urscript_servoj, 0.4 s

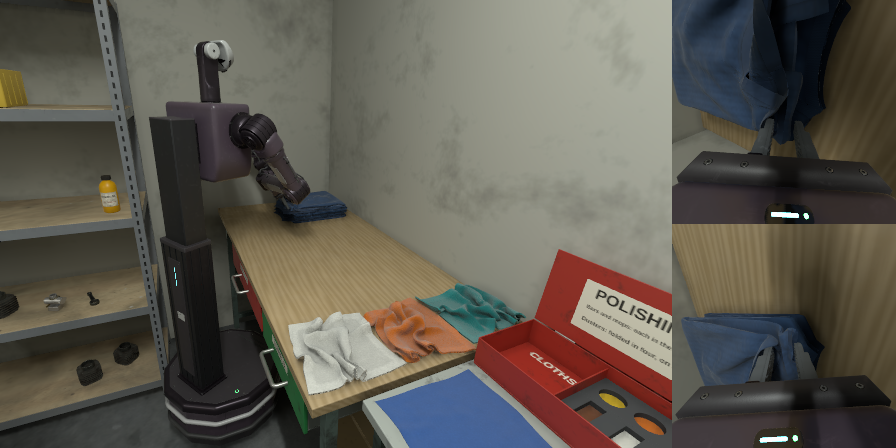R joints 36 6 -77 86 63 -102 -52, 488 12 914, 39 -21 -90, -79 42 -45, 29. L joints 92 44 -121 94 -35 -11 19, 578 181 913, 40 -21 -89, -79 42 -45, 28. Torso joints 818. Base. Camera -784 -1157 1441, 77 54 -34, 58 -81 3
servoj([0.6333, 0.0972, -1.3464, 1.5032, 1.0926, -1.7736, -0.9114]) # right
rq_move(189) # right
servoj([1.5991, 0.7731, -2.1196, 1.6432, -0.6029, -0.1862, 0.3296]) # left
rq_move(190) # left
set_torso([0.818])
set_base([0.000, 0.000, 0.0000])

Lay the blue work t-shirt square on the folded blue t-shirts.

servoj([0.5785, 0.1174, -1.2664, 1.5775, 1.0921, -1.7564, -0.9742]) # right
servoj([1.6286, 0.7539, -2.1091, 1.6326, -0.6976, -0.1404, 0.3616]) # left
rq_move(189) # left
set_base([0.000, 0.000, 0.0002])
